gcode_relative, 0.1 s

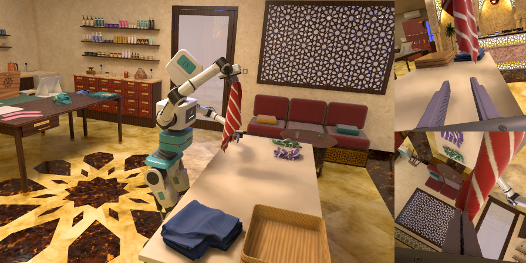R 452 -54 644, 14 91 -40, -94 -1 -34, 2. L 430 188 161, 18 -98 -9, -98 -18 0, 40. Base. Camera 805 -1822 857, -30 90 -30, 94 33 5

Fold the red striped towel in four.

T1 G91 G1 X0.0 Y0.0 Z0.0 A0.0 B0.0 C0.0 S2.4
